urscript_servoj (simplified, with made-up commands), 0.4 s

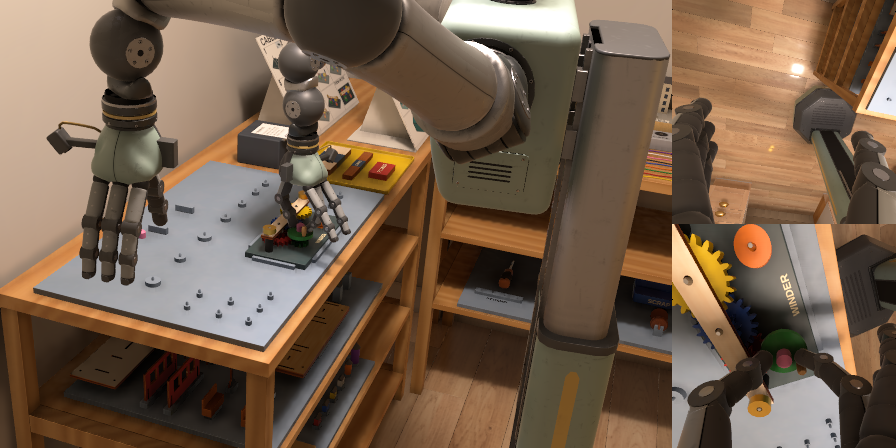R joints 95 50 -118 125 -67 -9 4, 390 -232 75, -3 2 -100, -92 39 4, 20, tips 0 -20 145, 23 89 140, 0 18 147, -23 92 137. L joints 152 58 -143 114 -82 27 -137, 447 392 326, 0 0 -100, 0 -100 0, 126, tips 0 76 145, 23 -74 147, 0 -74 147, -23 -74 147. Torso joints 792. Base. Camera 48 1259 806, 16 -89 -43, -98 -21 6
right: servoj([1.6615, 0.8775, -2.0612, 2.1759, -1.1767, -0.1526, 0.0732])
right: rq_move(215)
right: set_thumb([0.000, -0.020, 0.145])
right: set_index([0.023, 0.089, 0.140])
right: set_middle([0.000, 0.018, 0.147])
right: set_ring([-0.023, 0.092, 0.137])
left: servoj([2.6520, 1.0186, -2.5026, 1.9869, -1.4333, 0.4671, -2.3912])
left: rq_move(0)
left: set_thumb([0.000, 0.076, 0.145])
left: set_index([0.023, -0.074, 0.147])
left: set_middle([0.000, -0.074, 0.147])
left: set_ring([-0.023, -0.074, 0.147])
set_torso([0.792])
set_base([0.000, 0.000, 0.0000])

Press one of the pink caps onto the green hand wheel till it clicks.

right: servoj([1.6684, 0.8806, -2.0573, 2.1809, -1.1832, -0.1460, 0.0762])
right: rq_move(210)
right: set_thumb([0.000, -0.021, 0.145])
right: set_index([0.023, 0.101, 0.130])
right: set_middle([0.000, 0.019, 0.147])
right: set_ring([-0.023, 0.100, 0.131])
set_base([0.000, 0.000, -0.0003])
